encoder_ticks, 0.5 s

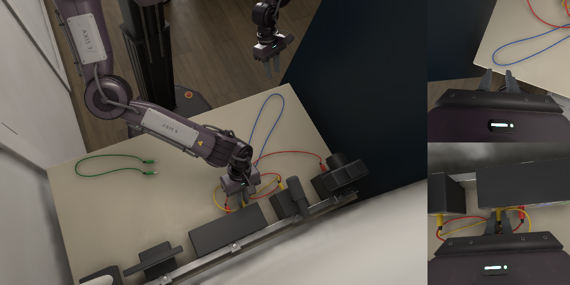R joints 49 20 -70 59 -35 -49 108, 648 -142 56, 48 -14 -86, -27 -96 0, 10. L joints 19 73 -73 126 -8 -53 92, 366 236 105, 50 0 -86, 0 -100 0, 30. Torso joints 927. Base. Camera 685 -377 975, -25 29 -92, 62 78 8
2605,2279,1247,2715,1654,1496,3274,10,2262,2882,1221,3487,1955,1447,3091,30,927,0,0,2048

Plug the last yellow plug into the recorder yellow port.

2605,2278,1249,2714,1651,1495,3274,28,2263,2881,1222,3486,1952,1447,3092,30,927,0,0,2048
